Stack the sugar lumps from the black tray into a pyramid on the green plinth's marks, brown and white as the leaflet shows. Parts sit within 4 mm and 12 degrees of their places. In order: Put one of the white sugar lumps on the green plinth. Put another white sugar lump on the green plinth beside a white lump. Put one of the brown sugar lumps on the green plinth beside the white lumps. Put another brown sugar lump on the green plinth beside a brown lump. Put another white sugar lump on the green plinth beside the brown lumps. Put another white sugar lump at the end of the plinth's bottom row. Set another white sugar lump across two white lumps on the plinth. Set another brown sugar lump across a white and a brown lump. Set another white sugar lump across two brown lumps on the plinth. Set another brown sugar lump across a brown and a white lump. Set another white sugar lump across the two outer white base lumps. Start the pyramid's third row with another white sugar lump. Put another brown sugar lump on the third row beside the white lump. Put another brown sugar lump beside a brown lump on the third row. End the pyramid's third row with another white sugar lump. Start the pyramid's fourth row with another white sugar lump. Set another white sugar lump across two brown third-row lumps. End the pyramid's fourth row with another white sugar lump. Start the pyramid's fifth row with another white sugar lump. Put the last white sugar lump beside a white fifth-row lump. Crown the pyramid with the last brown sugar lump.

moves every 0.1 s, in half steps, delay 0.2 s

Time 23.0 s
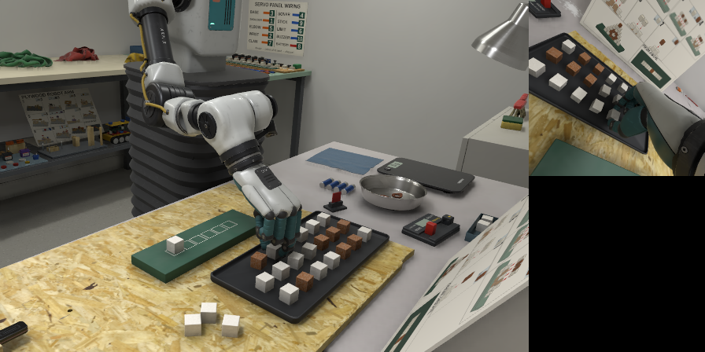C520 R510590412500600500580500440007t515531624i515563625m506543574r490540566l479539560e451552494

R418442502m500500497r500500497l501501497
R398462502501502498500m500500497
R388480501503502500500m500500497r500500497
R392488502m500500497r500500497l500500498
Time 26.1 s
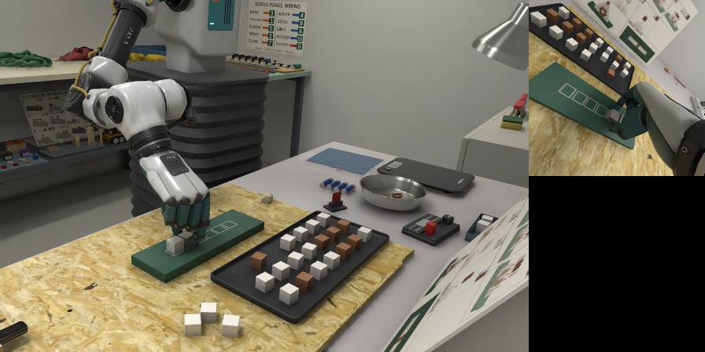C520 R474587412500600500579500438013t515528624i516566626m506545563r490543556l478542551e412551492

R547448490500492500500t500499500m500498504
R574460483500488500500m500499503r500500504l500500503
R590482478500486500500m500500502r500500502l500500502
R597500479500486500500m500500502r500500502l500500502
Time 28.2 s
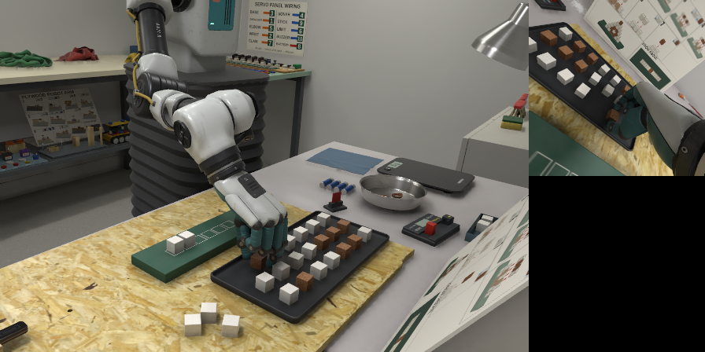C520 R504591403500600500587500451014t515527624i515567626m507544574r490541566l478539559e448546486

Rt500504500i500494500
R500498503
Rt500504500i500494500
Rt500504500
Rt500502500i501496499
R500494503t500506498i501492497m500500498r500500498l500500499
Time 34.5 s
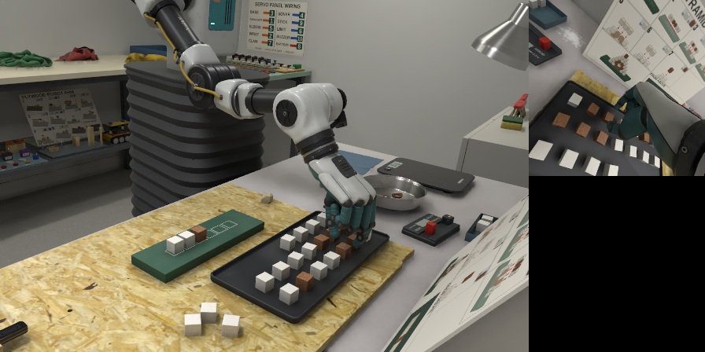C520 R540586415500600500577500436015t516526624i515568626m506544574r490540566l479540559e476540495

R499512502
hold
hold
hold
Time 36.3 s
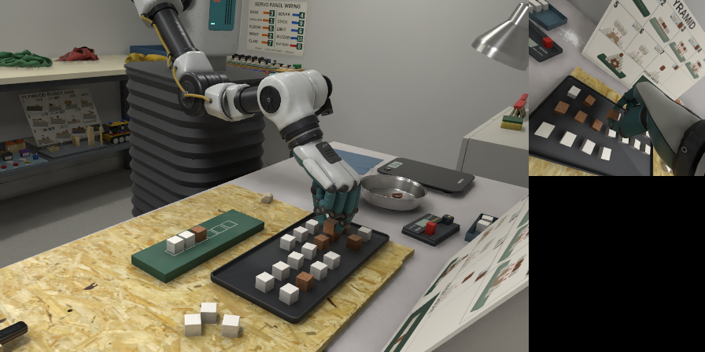C520 R531579416500600499577499436006t515532624i516561625m506544569r490540561l479541555e469546496

R385488517502496501500
R385490517
R388494517500498500500m500501497r499501499l500501499
R395498515
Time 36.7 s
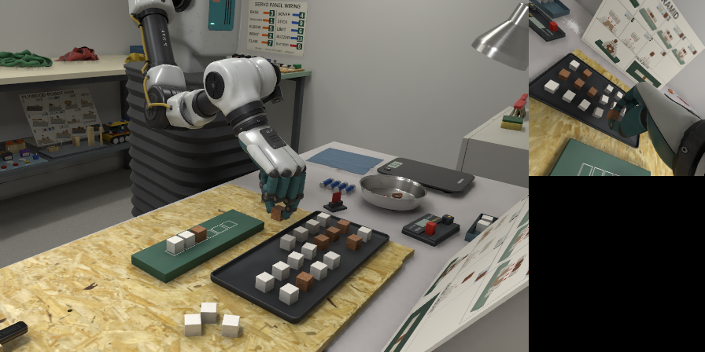C520 R509576419500600499578499438006t515532624i515561625m506544565r490541558l479541553e449555496

R413506511502498501500
R433512510i502490497r500501499l500501499
R461518507
R482520506
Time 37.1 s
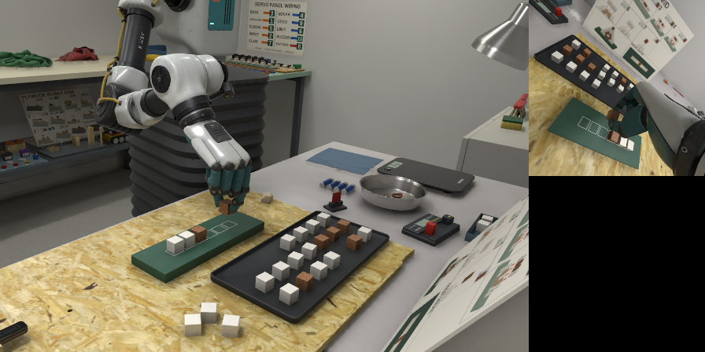C520 R488577421500600499579499438007t515531624i515561625m506545563r490541557l478542552e423556495

R495512503
hold
hold
hold
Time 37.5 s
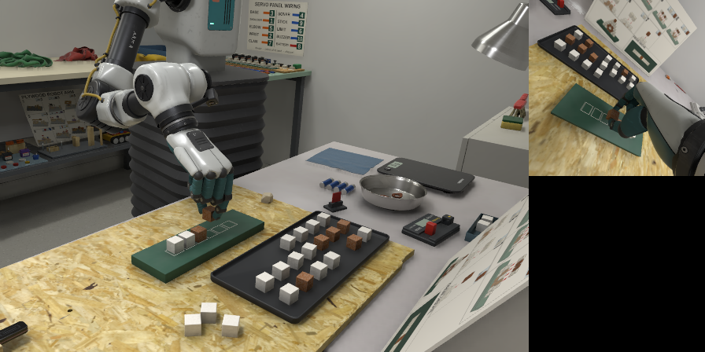C520 R482581422500600500579500439007t515532624i516561626m506545562r490542556l478542551e415555496

R500508503
R502520501
R502528501500498500500
R500526500
R499520502
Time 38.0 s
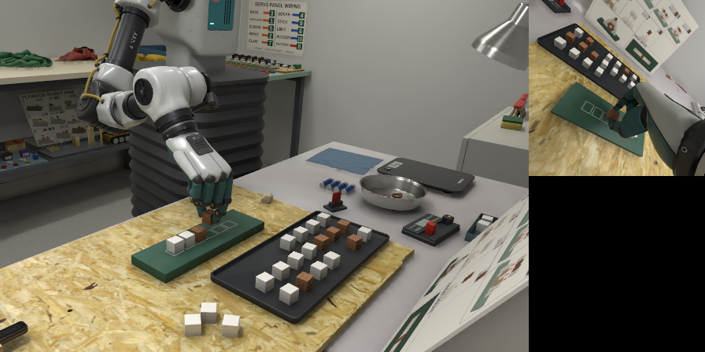C520 R482583422500600500579500439007t515532624i516561626m506545562r490542556l478542551e416556497

R499514502498500499500
Rt502510497r500501500
hold
hold
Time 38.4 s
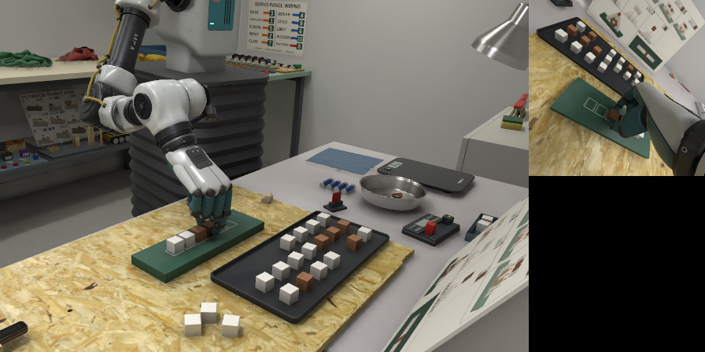C520 R482588422500600500580500439007t515531624i516561625m506545562r490542556l478542551e416557498

Rt502508498i501492498
R500498503t500503499i500497499
Rt500499500i500501500
Rt500497500i500503500
R500496503t500495500i500505500
R500490503t500496500
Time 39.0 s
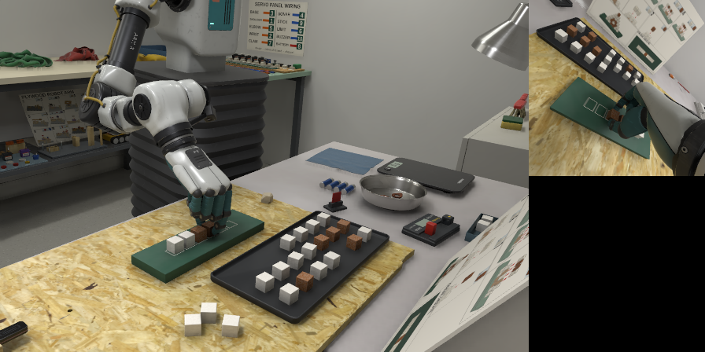C520 R482588422500600499580499439009t515530624i516562626m506545562r490543556l478542551e416557498

R500474503500500500500t500498500i500503500m500499503r500499502l500499501
R504460501i499502500m500499506r500500504l501498505
R528450500500498500500r500499504l500499503
R558448498500496500500m500500506r500497504l501498505
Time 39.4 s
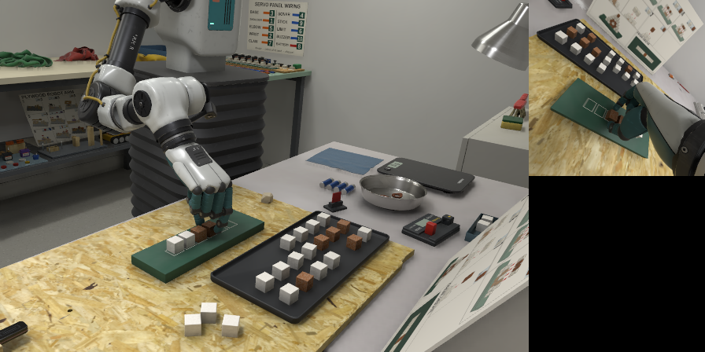C520 R482585422500600500580500439015t515526624i516567626m506545564r490542557l478542551e416557498

R588464497500494500500m500501504r500497504l500500503
R603484497502494501500r500498504
R608502498502494501500m500500502r500500502l500500502
R599508499500494500500m500500502r500500502
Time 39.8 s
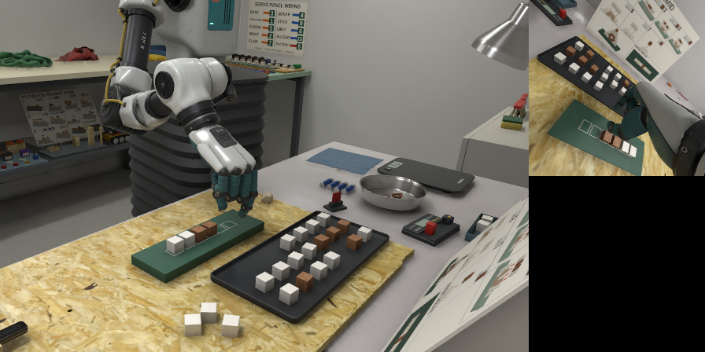C520 R495578421500600500581500442015t515526624i515568626m507545571r490539562l478540557e428557495

R580518501498494499500
R560522500m500500502r500500502l500500501
R536524501r500501501l500499501
R516520503499500502500m500499501r500501501
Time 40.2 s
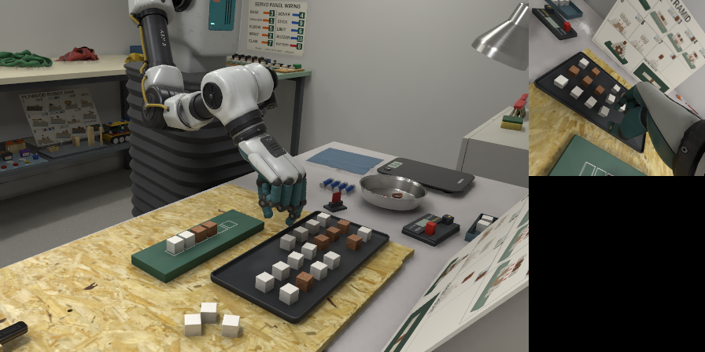C520 R513581420500600501584500445015t515526624i515568626m507545573r490539565l478540558e450554496

R503512503
hold
Rl501500500
hold
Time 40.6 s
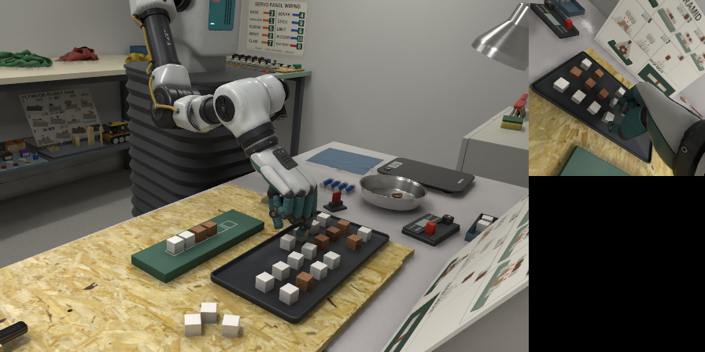C520 R516585420499600501584501445015t515526624i515568626m507544574r490540566l478539559e455554497

hold
R500510503
R499522502498500499500
R499528504
R497520503498502499500
R500510503
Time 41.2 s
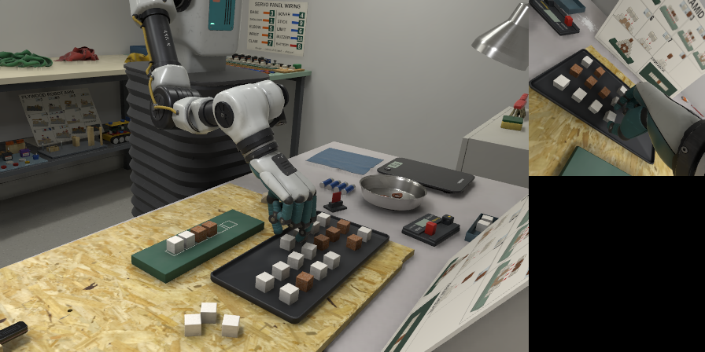C520 R516588420500600500584500445015t515526624i515568626m507544574r490540566l479539559e455554498

hold
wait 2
Rt500504500i500494500
R500498503
Rt500504500i500494500
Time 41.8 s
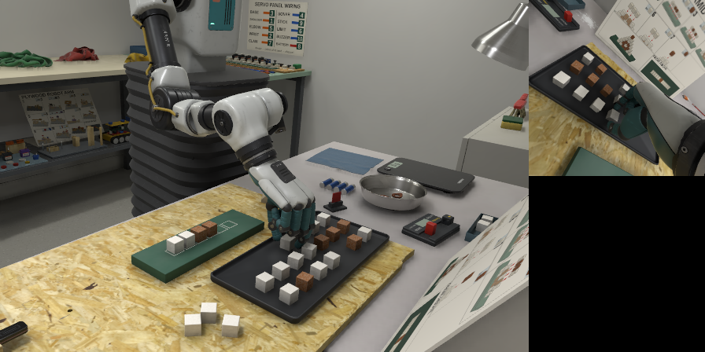C520 R516591420500600500583500445015t515526624i515568626m507544574r490540566l479539559e454555499

Rt500504500
Rt500501500
R499494502t500503499i501494498r500500499
R499482502t501507498i502490497m500500497r500500497l500500498
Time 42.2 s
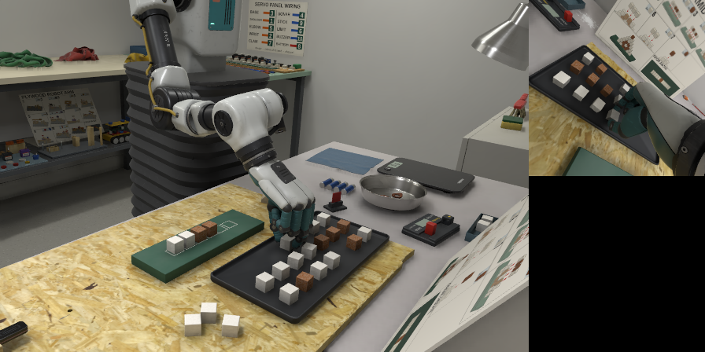C520 R516591420500600500583500445008t515530624i515563626m507544574r490540566l479539559e454555499

R497466503t501510497i502488496
R484444507500502500500t501511497m500500497r500500497l501500497
R461432512500504500500t501511497m500500497r500500497
R431442518500504500500m500500497l501501497
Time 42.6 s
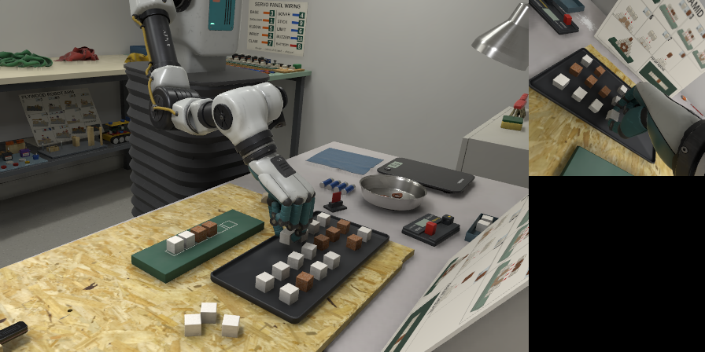C520 R516587420500600500583500445007t515530624i516560625m507544571r490540564l479539558e454555498

R410458522500506500500m500500497r500500497
R402476525m500500497r500500497l500500498
R404488525502506501500m500500497l500500498
R421504521m500500497r500501497l500500498
